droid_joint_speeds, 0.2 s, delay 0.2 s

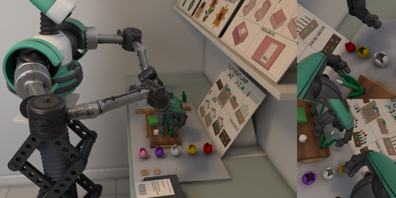R joints 75 68 -77 111 89 -53 -12, 472 -188 155, 0 0 -100, 61 79 0, 47, tips 15 16 125, 24 77 125, 6 78 126, -10 40 66, -21 39 59. L joints 88 26 -102 104 45 -61 71, 487 -38 103, 3 0 -100, -93 37 -3, 53, tips 15 -12 124, 24 -81 125, 7 -81 125, -10 -40 63, -21 -38 56. Torso joints 317. Base. Camera 456 -1187 723, -5 91 -40, 100 4 -2

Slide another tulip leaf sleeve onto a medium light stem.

[0.00, 0.00, 0.00, 0.00, 0.00, 0.00, 0.00, 0.51, 0.000, 0.000, 0.000, 0.000, 0.000, 0.000, 0.000, 0.000, 0.000, 0.000, 0.000, 0.000, 0.000, 0.000, 0.000, 0.28, 0.07, 0.16, 0.15, 0.33, -0.16, -0.17, 0.44, 0.000, 0.000, 0.000, 0.000, 0.000, 0.000, 0.000, 0.000, 0.000, 0.001, 0.000, 0.009, 0.004, 0.000, 0.005, -0.002, 0.000, 0.000, 0.00]
